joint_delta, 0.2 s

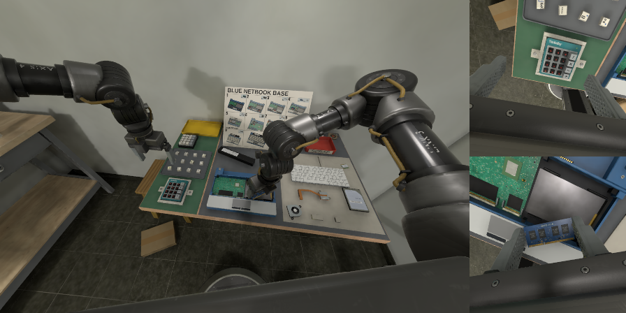R joints 97 22 -113 126 -65 -17 -12, 428 -131 63, 15 12 -98, 38 -92 -5, 66. L joints 115 26 -125 99 -64 19 -33, 546 238 165, 0 0 -100, -24 -97 0, 110. Torso joints 764. Base. Camera 129 -9 608, 67 -7 -74, -11 -99 0

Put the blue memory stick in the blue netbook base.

R521339490417454506786490 L502500501501499502500500 T498 B500500500
